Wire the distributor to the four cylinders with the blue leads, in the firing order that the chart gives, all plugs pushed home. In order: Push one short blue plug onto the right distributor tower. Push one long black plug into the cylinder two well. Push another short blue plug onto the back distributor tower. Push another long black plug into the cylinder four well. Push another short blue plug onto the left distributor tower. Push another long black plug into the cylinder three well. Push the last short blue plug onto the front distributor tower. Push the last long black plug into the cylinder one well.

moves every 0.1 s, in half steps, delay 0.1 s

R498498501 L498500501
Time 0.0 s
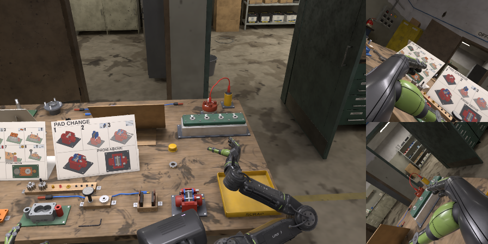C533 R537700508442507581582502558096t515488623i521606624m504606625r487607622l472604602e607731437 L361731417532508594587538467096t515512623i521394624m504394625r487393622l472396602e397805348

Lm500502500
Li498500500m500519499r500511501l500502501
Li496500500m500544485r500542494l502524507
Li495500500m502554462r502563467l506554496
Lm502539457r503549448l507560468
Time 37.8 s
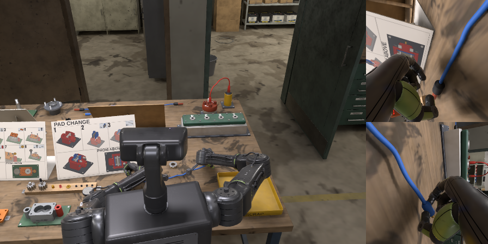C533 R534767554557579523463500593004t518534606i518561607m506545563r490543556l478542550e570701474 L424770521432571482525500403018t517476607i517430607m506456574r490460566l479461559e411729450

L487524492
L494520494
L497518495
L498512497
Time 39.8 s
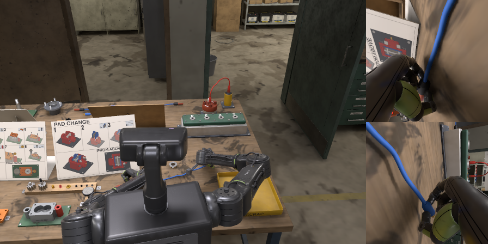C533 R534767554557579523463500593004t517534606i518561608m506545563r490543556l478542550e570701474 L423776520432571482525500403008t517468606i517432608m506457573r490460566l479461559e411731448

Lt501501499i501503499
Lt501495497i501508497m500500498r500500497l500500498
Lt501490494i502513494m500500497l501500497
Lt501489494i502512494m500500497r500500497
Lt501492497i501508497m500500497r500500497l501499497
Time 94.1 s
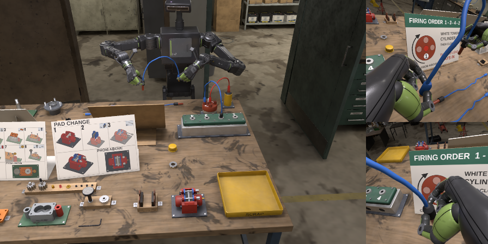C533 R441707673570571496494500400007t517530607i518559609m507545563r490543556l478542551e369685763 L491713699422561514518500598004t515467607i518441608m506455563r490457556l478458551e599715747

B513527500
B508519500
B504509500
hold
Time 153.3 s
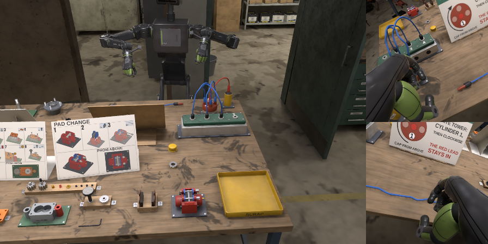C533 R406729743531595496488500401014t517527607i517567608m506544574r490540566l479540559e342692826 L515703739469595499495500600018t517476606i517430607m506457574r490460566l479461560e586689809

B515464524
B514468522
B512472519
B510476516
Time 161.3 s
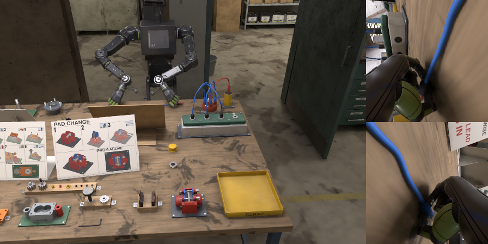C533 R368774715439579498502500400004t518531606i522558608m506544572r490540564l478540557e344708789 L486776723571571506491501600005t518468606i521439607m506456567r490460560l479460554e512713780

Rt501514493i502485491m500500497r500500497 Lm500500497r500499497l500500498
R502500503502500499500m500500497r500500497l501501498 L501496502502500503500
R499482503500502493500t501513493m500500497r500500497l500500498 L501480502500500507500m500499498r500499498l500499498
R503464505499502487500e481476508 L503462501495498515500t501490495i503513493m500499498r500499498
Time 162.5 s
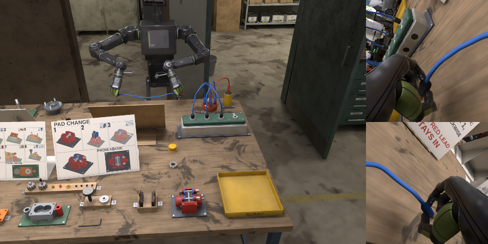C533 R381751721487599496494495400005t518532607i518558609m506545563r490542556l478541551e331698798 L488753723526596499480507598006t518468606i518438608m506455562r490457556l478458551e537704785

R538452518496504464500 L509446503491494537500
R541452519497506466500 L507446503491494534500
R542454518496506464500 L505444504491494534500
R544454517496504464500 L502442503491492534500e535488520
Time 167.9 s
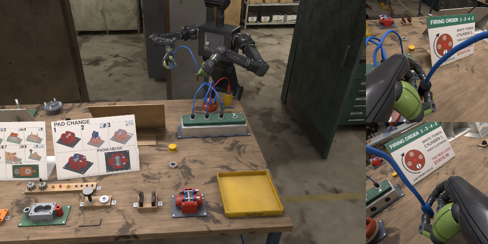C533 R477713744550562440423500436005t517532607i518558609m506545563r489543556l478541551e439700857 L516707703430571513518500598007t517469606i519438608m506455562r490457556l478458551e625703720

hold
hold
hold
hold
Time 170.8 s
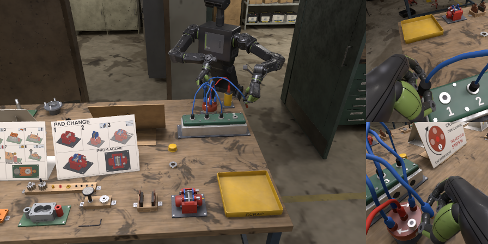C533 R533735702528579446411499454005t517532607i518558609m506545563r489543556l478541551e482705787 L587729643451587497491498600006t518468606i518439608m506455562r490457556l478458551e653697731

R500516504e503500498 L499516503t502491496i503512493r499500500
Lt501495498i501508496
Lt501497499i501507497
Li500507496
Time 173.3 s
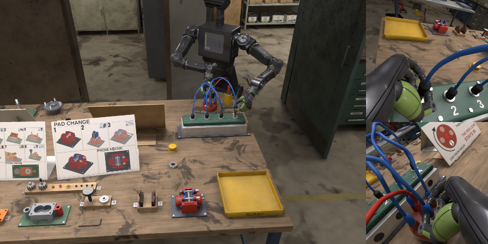C533 R540739695538555425411498454005t517532607i518558609m506545563r489543556l478541551e485715789 L573737642423564492491501600007t518469606i518438608m506455562r490457556l478458551e653705733

R498502501 L502506503
R499508498 L504512502
R499508498e510518505 L501510502
R498504501e509520506 L498504501
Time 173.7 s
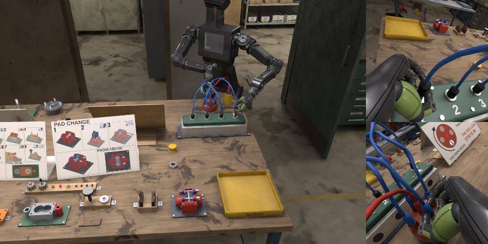C533 R540741694538555425411498454005t517532607i518558609m506545563r489543556l478541551e485717790 L573739642423564492491501600007t517469606i518438608m506455562r490457556l478458551e652705733

R498502501e507512503 L498502504
R498502501 L498502504
R499504503 L499502503
R500506504 L499504503
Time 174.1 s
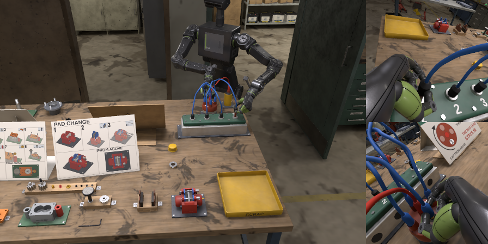C533 R540742694538555425411498454005t517532607i518558609m506545563r489543556l478541551e486719791 L573740642423564492491501600007t518469606i518438608m506455562r490457556l478458551e652706733

R500510504 L499508503
R500514504i502489493 L499510506
Rt500506496i503488492 L499506506
Rt499507496i503486492
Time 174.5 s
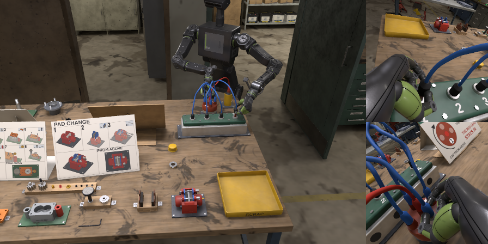C533 R540744694538554425411498454005t518532607i519558608m506545563r489543556l478541551e486720791 L573743642423564492491501600007t518469606i518438608m506455562r490457556l478458551e652707733

Rt499509495i502485491 L499498503
Rt499510494
Rt501512494i503484490
hold
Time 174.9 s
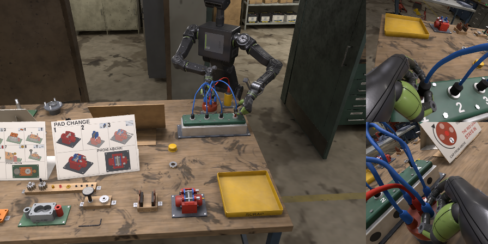C533 R540744694538554425411498454004t517532607i518558608m506545563r489543556l478541551e486720791 L573743642423564492491501600007t518469606i518438608m506455562r490457556l478458551e652707733

Rt501512493i504483489 L498498504499500498500
R499506506506500501500 L499504503500500496500
R499508506508500502500 L498510504502500492500
R499512506511500502500 L498512504502500482500t500495498i502509496
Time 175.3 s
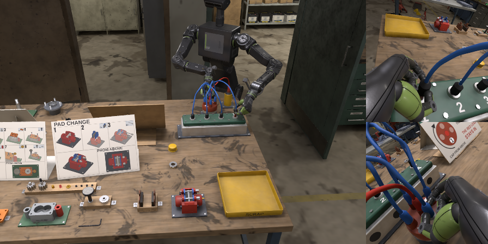C533 R540744694537556426411499454004t517532607i518558608m506545563r489543556l478541551e487719791 L573744642425566492491501600007t518469606i518438607m506455562r490457556l478458551e651707733

R499518506512500504500 L498512504505500471500t499493497i502510495
R499524506512500504500 L498512504505500468500t500492496i502512494
R499530506512500504500 L499516503504500469500t500490496i502513494
R500534507t500514492i503484491 L501522502504500476500t500489495i502514493
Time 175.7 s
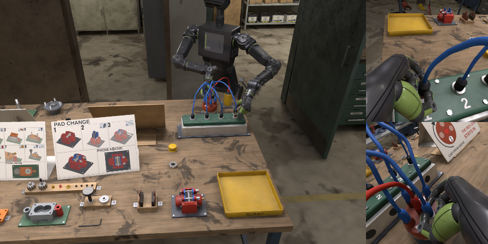C533 R539745694536562430411499454004t519532607i518558608m506545563r489543556l478541551e488718789 L573745642439579494491501600007t518469606i518438607m506455562r490457556l478458551e648706730

R500532507 L502532503505500485500t500487494i502516492
R499536506 L502540503
R500538504e506506501 L502544503
L504546500i494509495
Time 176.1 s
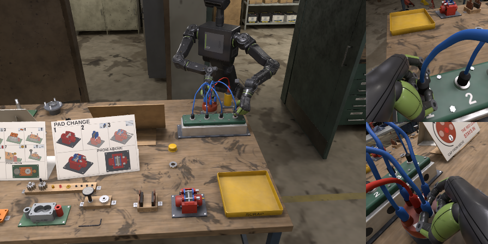C533 R539747694536562430412499453004t522533606i520558608m506545563r489543556l478541551e488718789 L574748643445583494491501600003t520467604i527444605m506455562r490457556l478458551e646707729

L502546499
L503542498
L504540500t499490496i500514493
L504542500
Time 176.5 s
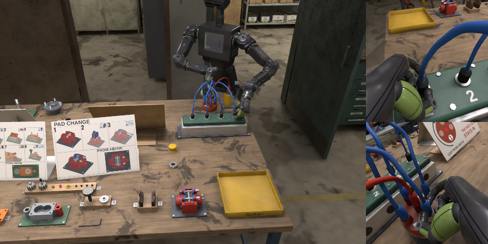C533 R540747694535562430411498453004t522533605i520559608m506545563r489543556l478541551e488718789 L573751642443582493491502600004t520466604i519439607m506455561r490457556l478458551e645708730

hold
L506536501506498494500
hold
hold
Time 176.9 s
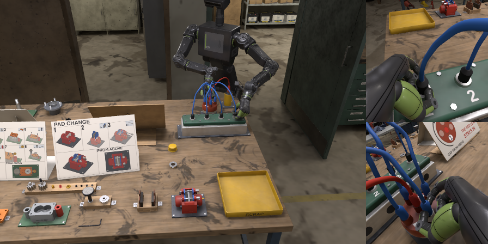C533 R540747694535563430412498453004t522533605i520559608m506545563r489543556l478541551e489718789 L573752642444582493491503600004t521466603i518439607m506455560r490457556l478458551e645708730

L506524501
L504514500
L503502501
L503494501
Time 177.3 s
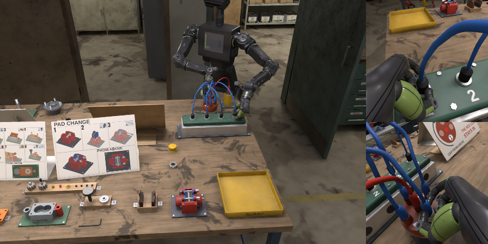C533 R540747694535563431412498453004t522533605i520559608m506545563r489543556l478541551e488718789 L573751642445583494491501600004t521466604i518439608m506455561r490457556l478458551e645708729

R498532504 L503492501
hold
Li503515490
hold
Lt499492497i502512493
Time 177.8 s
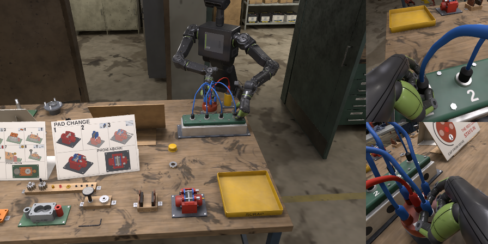C533 R540747694536563431412499453004t522533605i520559607m506545563r489543556l478541551e488718789 L573751643445583495491500600004t521466604i518439609m506455562r490457556l478458551e645707729

Lt500497499i501504498
Lt500501500i500499500
Lt500503500i500497500
Lt500505500i500495500
L502498499t498507501i499494499m500502504r500502504l500502504
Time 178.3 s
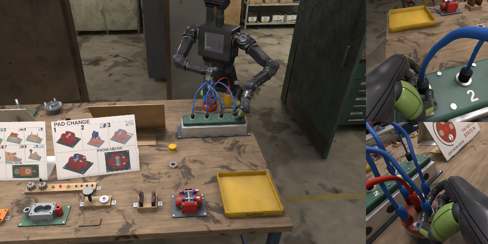C533 R540747694535563431412499453004t522533605i520559608m506545563r489543556l478541551e488718789 L574751643446584495491500600010t521470605i518435609m506455562r490457556l478458551e646707729

Lt497506501m500501506r500501504l500501503
Lt497502501i499499499m500500506r500502507l501502505
L498496501m500500506l501501503
L498488501m500500506r500500503
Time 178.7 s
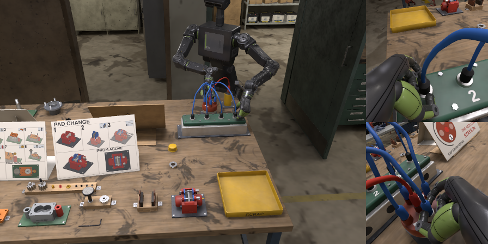C533 R540747694535563431412498453004t522533605i520559608m506545563r489543556l478541551e488718789 L574750643446584495490500600016t518474606i517431608m506456569r490460563l478461556e646707729

L497480499m500500506r500500502l500500502
L497484499r500500502
Lm500500503
Lr500500502l501500502
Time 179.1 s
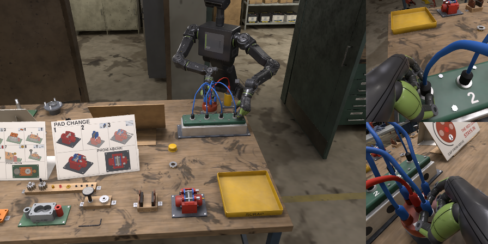C533 R540747694535563431412498453004t522533605i520559608m506545563r489543556l478541551e488718789 L575748642446584495490500600015t517474606i517432608m506457575r490460565l478461558e646706729

Lr500500501
Lt500495500i501505500m500499500
Lm500499499
Li501505500
Li500501500
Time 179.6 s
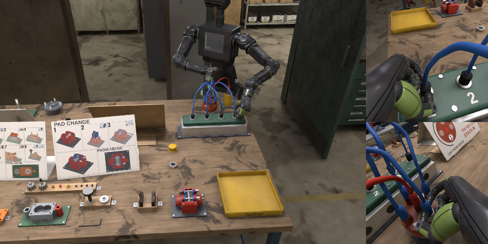C533 R540747694535563431412498453004t522533605i520559608m506545563r489543556l478541551e488718789 L574748642446584495490500600009t517470607i518436608m506456574r490460566l479461559e646706729

Lt500498498i500505497m500500499r500500499l500500499
Lt501492496i502511495m500500497r500500497l500500497
Lt502487493i503515492
Li503514493m500500497r500500497l501499497
Lt502485493i503516492m500500497r500500497
L496502500m500500497l501499498
L494504499m500500497r500500497l500500498
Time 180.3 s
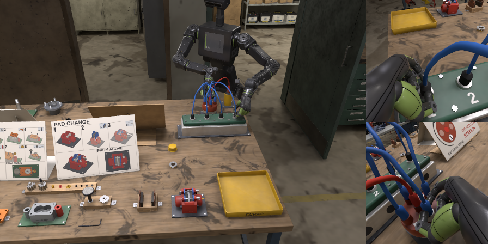C533 R540747694535563431412498453004t522533605i520559608m506545563r489543556l478541551e488718789 L575748642446584495490500600007t518469606i521438608m506456569r490460562l479460555e646706729

L494510499m500500497l500500498
L494518499m500500497r500499497l500500498
L494524499
L494532499t500486494m500500497r500499498l500499498
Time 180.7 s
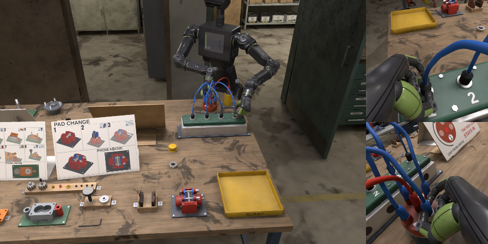C533 R540747694535563431411498454004t522533605i520559608m506545563r489543556l478541551e488718789 L575748642445583494490500600007t519469605i522438608m507456566r490459558l479460553e646707729

L496538498
L496542498
Lm500499499r500499499
L497538499
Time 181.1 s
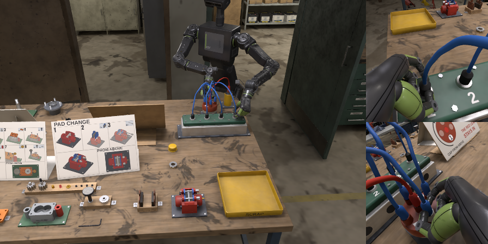C533 R540747694535563430411498454004t522533605i520559608m506545563r489543556l478541551e489718789 L574749642444583493490502600007t520469605i523439606m507456563r490459557l478459551e646707730

hold
hold
R498520504 L497526499e496500498
R498510504 L497512499e498494497
R497500502 L497500499e501492497
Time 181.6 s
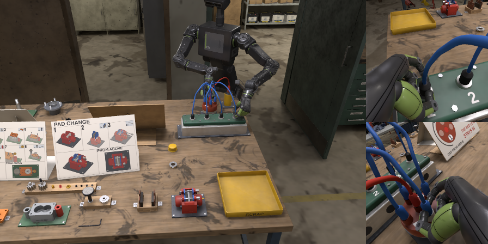C533 R540747694535564432411499454004t521533605i520559608m506545563r489543556l478541551e488718789 L574749642445583494490500600007t520469606i522439607m507455563r490458556l478459551e646706729

R497492502 L497490499
R497490502 L496490500
Rt499511494i502484491
Rt500509495i502486492 L498492501
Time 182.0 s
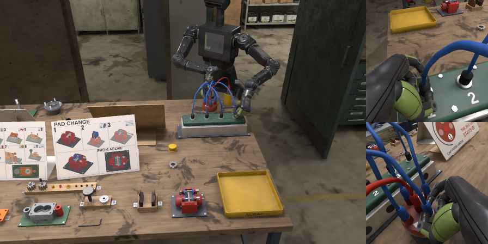C533 R540746694535564432411500454004t520533606i519559609m506545563r489543556l478541551e488717789 L574749642446584495490500600007t519469606i522440607m507455563r490458556l478459551e646705729

R498494504500500500500t500511494i503485491 L498492501
Rt501512493i504483489
Rt500510495i503487492 Lt501489495i499511494r500499499
Rt500504499i501495498 Lt500496498i499504498r500499500
R498496504t500499500i499501500 Lt500501500i500499500r500501500
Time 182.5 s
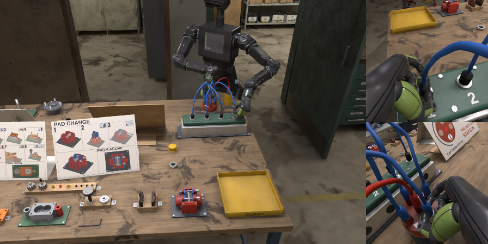C533 R540746694535564432411500454004t520532607i519559609m506545563r489543556l478541551e488717789 L574748642446584495490500600007t518469607i522439608m507455563r490457556l478459551e646705729

Rt500497500i499503500 Lt500504501i501497500r500501500
Rt500495499i499505499 Lt500506501i501496500
Rt498493500i499509498m500499505r500498503l500500503 Lt499507500i498492500m500501505r500501504l500500503
Rt497493500i499506499m500499506r500498506l500499503 Lt499504499i497494500m500502507l500501503
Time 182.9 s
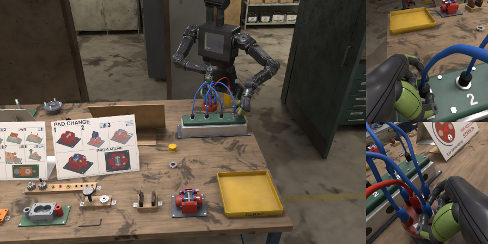C533 R539746694535564432411500454015t518525607i517567608m506544565r490541558l478541553e487717789 L574748642446584495491500600018t518476607i521432608m507456565r490459558l478459553e646705729

Rt499500500m500500506r500500505l501498506 Lt499501499i496497500m500502507r500501507l501502506
Rt499503500m500500506r500500502l501499503 L503496505m500500506l500501503
R496492512i500499500m500500505r500500502l500500503 L510492505i498500500m500500504r500500504l500500503
R489486524m500500504r500500502l500500502 L520486506m500499503l500500502
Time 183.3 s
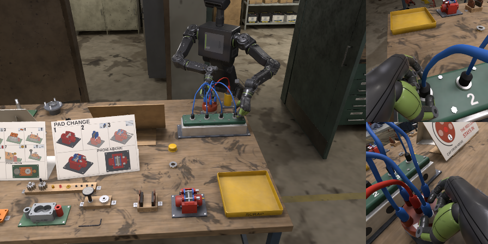C533 R539745695535564432411500454014t517527607i517567608m506544573r490541563l478540557e487717789 L576747642446584495490500600018t517476607i518431608m507457573r490460564l478460557e647705729

R481476534 L533476507i499500500r500500502
R479466542r500500502l501500501 L543464508
R478452543l501500501e464482511 L548450507l501500501
R478444543e465476508 L545442511500502500500
